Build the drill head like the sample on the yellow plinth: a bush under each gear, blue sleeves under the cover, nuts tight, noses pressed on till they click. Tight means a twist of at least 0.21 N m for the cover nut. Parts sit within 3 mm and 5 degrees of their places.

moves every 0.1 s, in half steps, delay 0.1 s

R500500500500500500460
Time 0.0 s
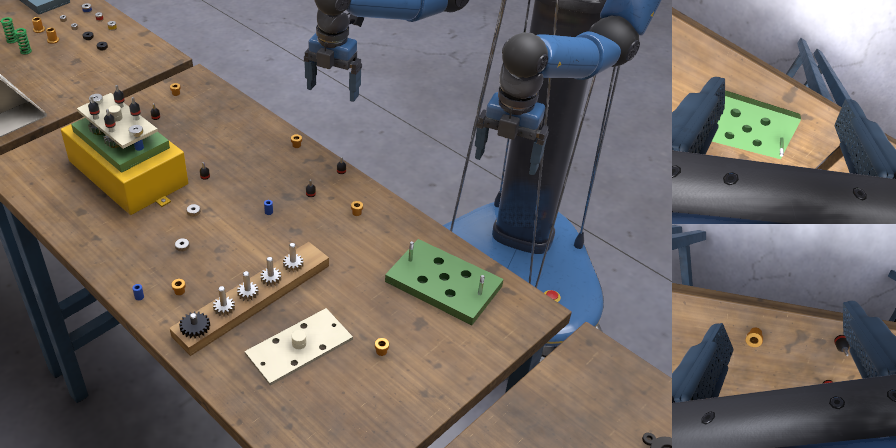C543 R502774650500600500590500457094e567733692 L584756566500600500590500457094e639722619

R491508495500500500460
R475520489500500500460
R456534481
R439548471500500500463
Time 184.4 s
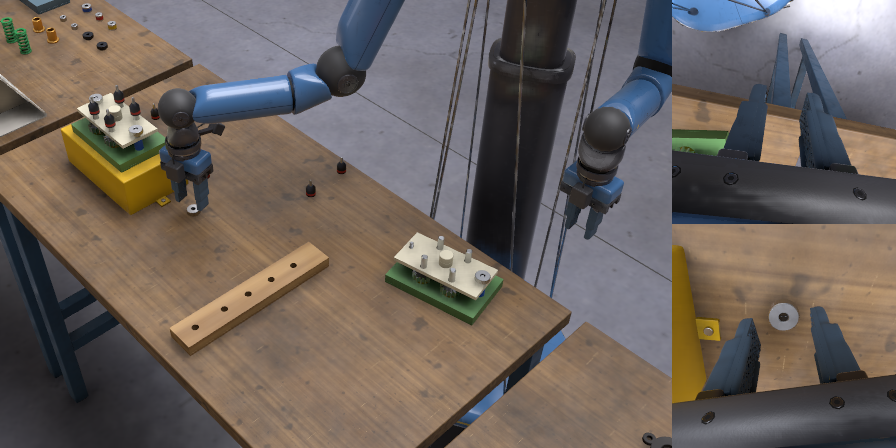C543 R429796583500600500587500450044e506730605 L618777543500600500572500431031e661731608

hold
R500516500
R500532500
R500534500
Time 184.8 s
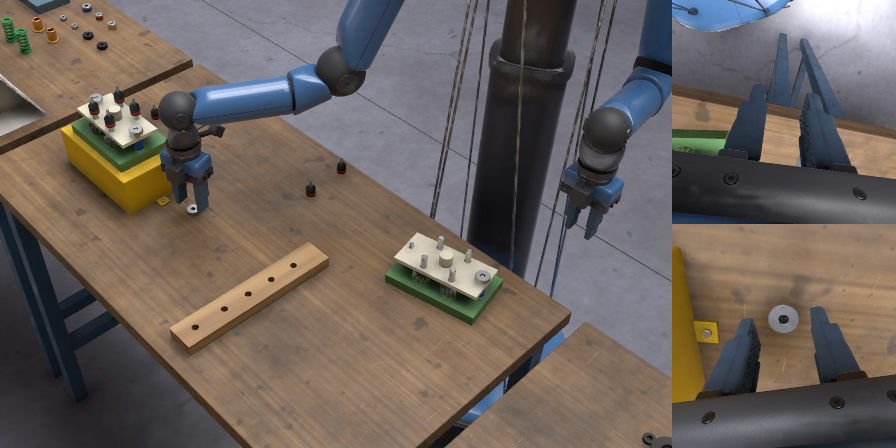C543 R429798583500600500587500450044e506730605 L618777543500600500572500431031e661731608

R500526500
R500514500
hold
hold
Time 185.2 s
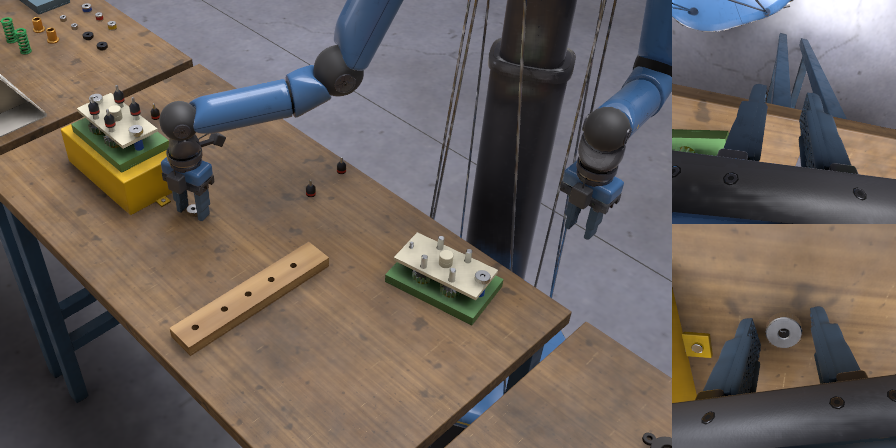C543 R429803583500600500587500450044e505730604 L618777543500600500572500431031e661731608

R502500502500500500460
R500500502500500500460
R500500500500500500460
hold
R500500500500500500460
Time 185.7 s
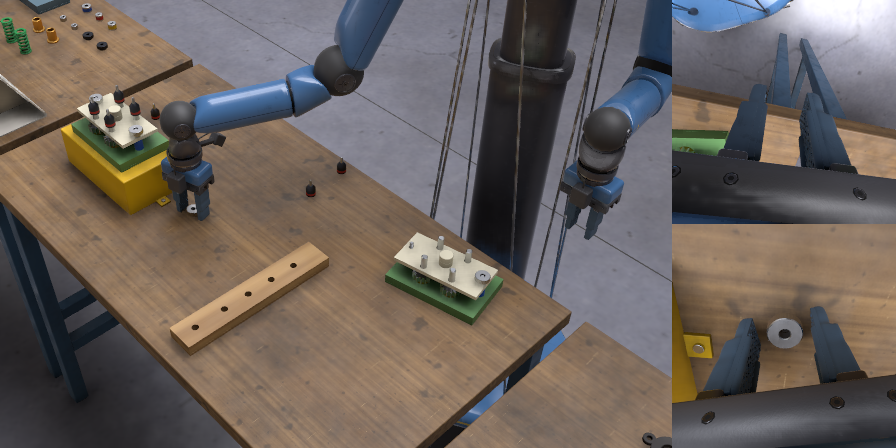C543 R429803583500600500587500450042e505730604 L618777543500600500572500431031e661731608

R500500500500500500472
hold
hold
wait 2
R506480499500498500500
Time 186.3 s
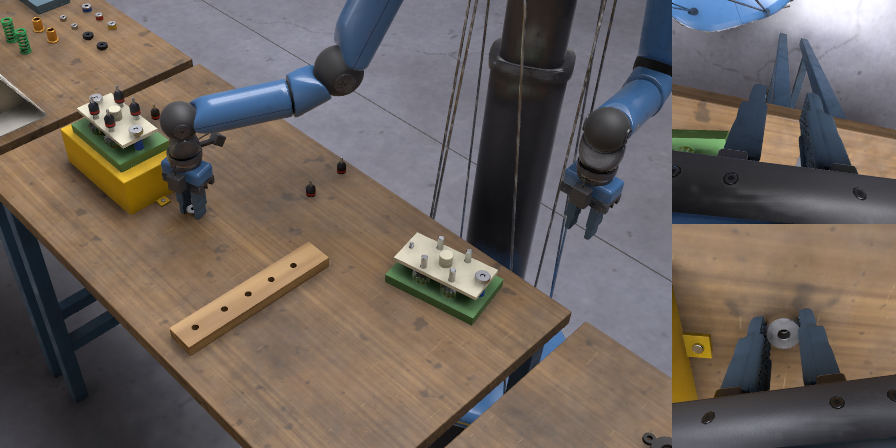C543 R429803583500600500587500450027e505730604 L618777543500600500572500431031e661731608

R515462494500494500500
R538458486500486500500
R563466479500480500500
R582476471500472500500
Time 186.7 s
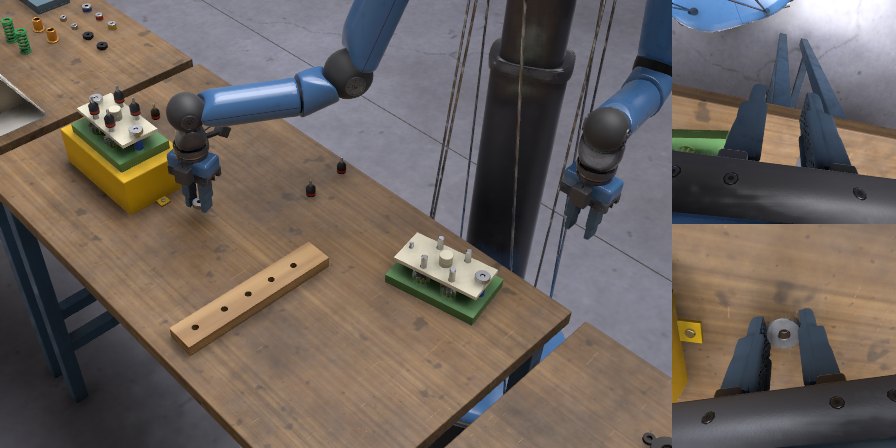C543 R435796581500600500590500457027e510731605 L618777543500600500572500431031e661731608

R594482466500466498500
R600484465500466498500
R600486465500466500500
R599486465500464500500
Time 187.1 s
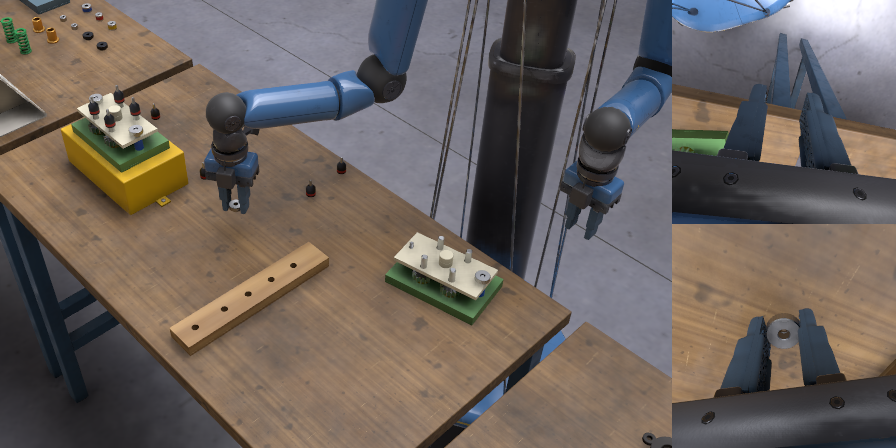C543 R456791574500600500598500480027e526736608 L618777543500600500572500431031e661731608

R599486463500464498500
R601486463500466498500
R601486463498466498500
R600486465498466498500
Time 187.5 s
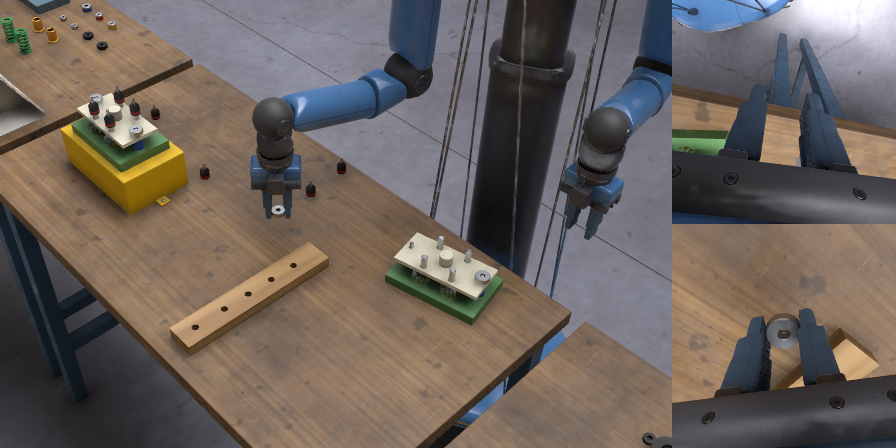C543 R478788566499600501600500506027e539737613 L618777543500600500572500431031e661731608

R600486465500464498500
R599486463500464500500
R599486463498466500500
R601486463498466498500
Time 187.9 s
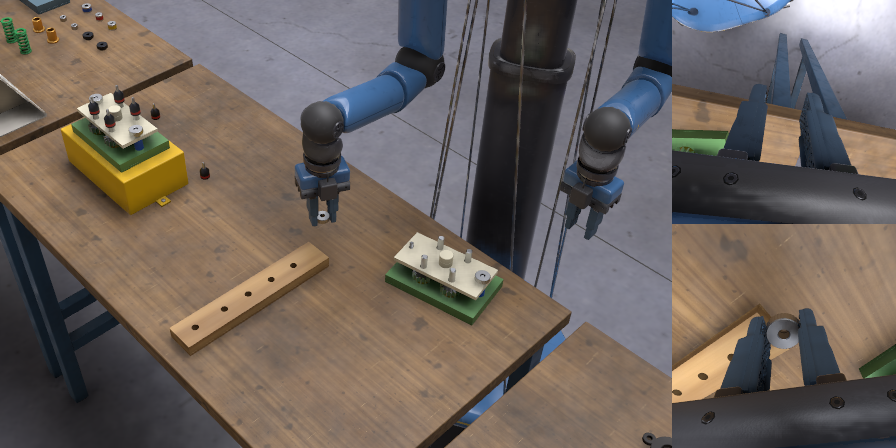C543 R500785558499600501594501533027e546737621 L618777543500600500572500431031e661731608

R601486463500464498500
R601486463500464498500
R599486463500466498500
R595488464500468498500
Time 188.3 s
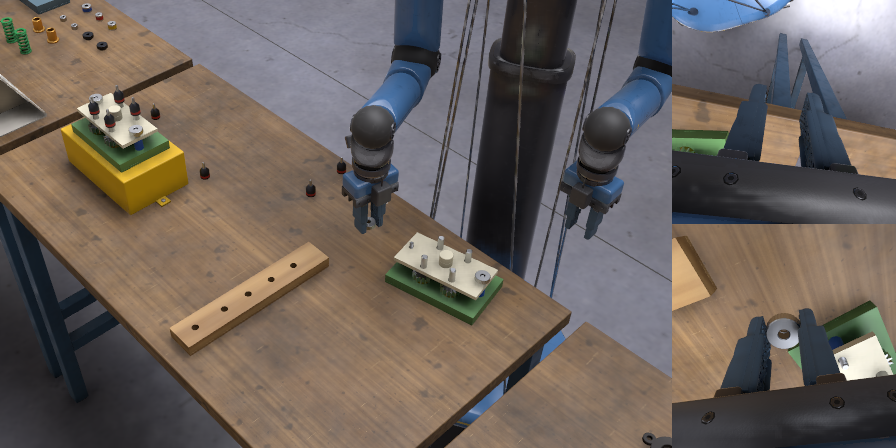C543 R522782550499600501582500557027e544736626 L618777543500600500572500431031e661731608

R586492467500470498500
R563504475500478498500
R538512482498488498500
R519508492498494498500
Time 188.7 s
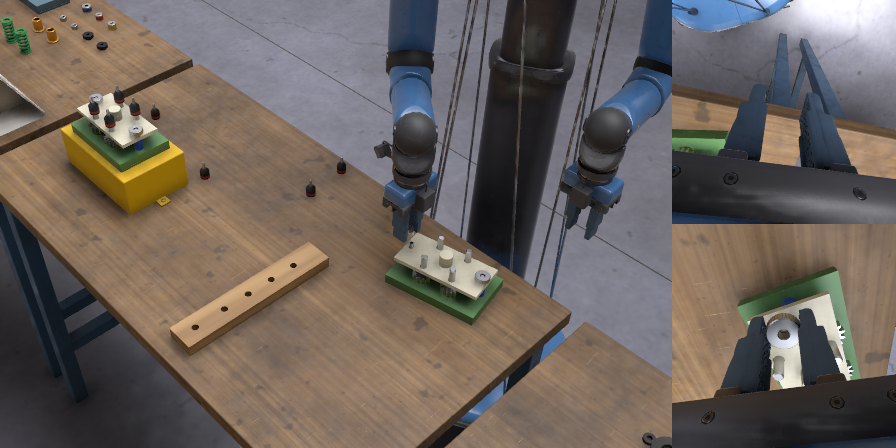C543 R538781544499600501570500572027e541737623 L618777542500600500572500431031e661731608

hold
R500500500
hold
R500502498
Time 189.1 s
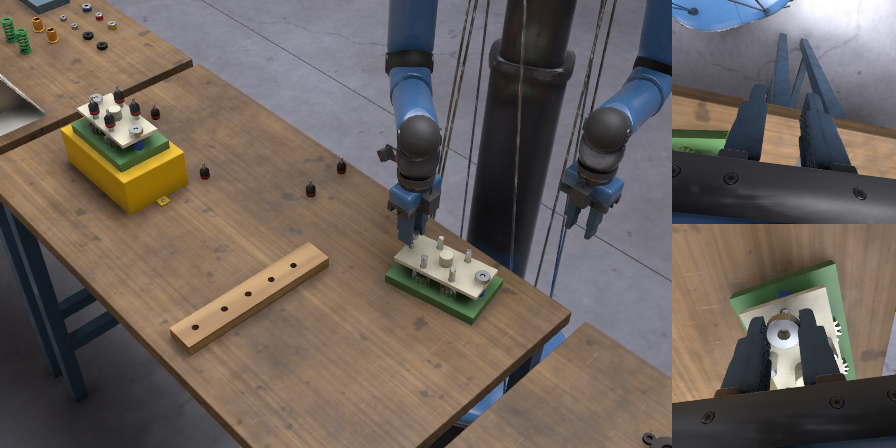C543 R539782544500600500569500573027e540737622 L618777543500600500572500431031e661731608

R500508498
R502516500
R502518502
R500518502
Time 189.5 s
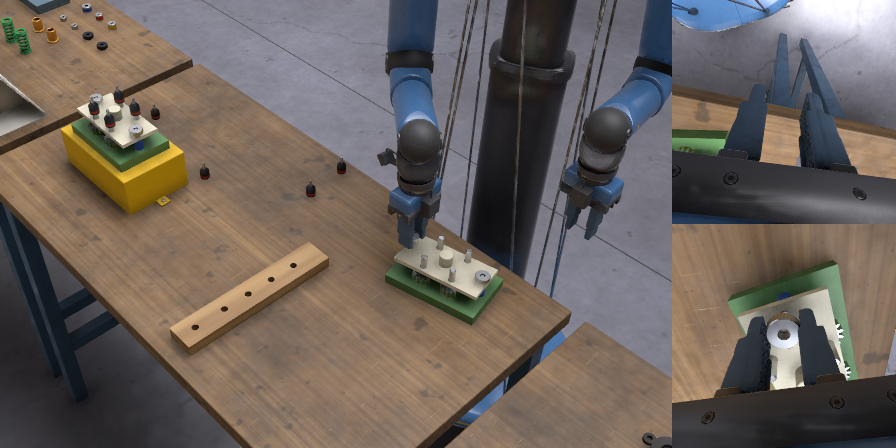C543 R539785544500600500569500573027e540737623 L618777543500600500572500431031e661731608

R500514500
R498512500
hold
R498502498
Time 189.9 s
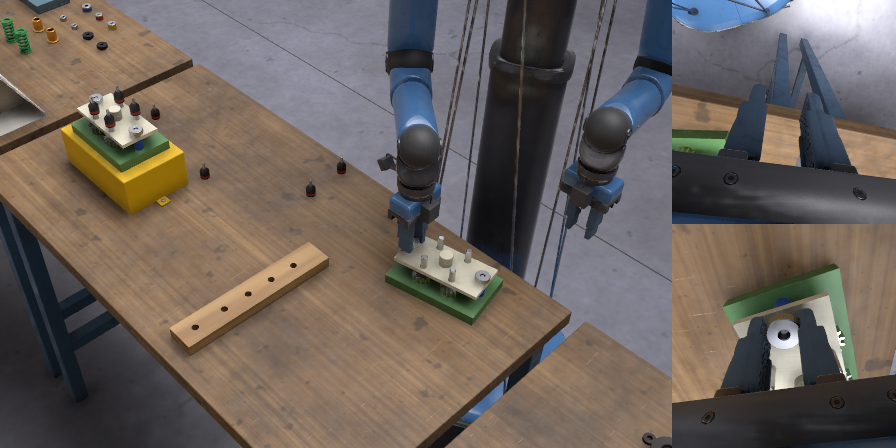C543 R540787544500600500569500573026e540737623 L618777543500600500572500431031e661731608

hold
hold
R498502498500546500500
R498502498500592500500
R500502498500608500500
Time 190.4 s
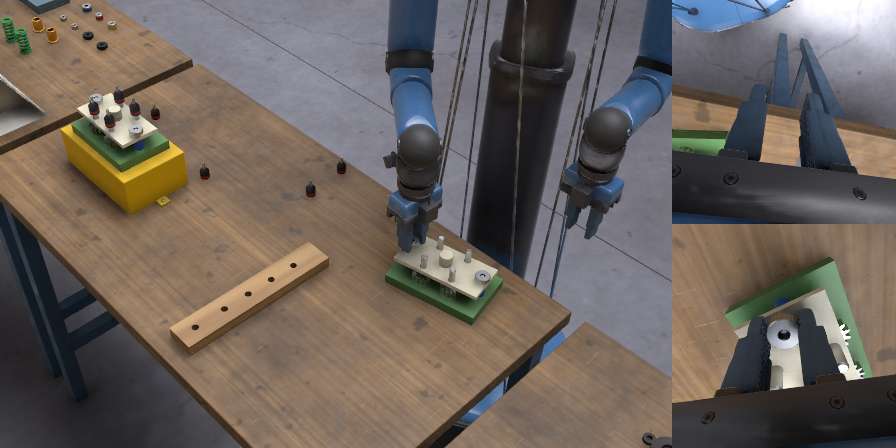C543 R540787544500600500584500555026e540737623 L618777543500600500572500431031e661731608

R500502500500608500500
R498502500500608500500
R498502498500608500500
R498502498500610500500
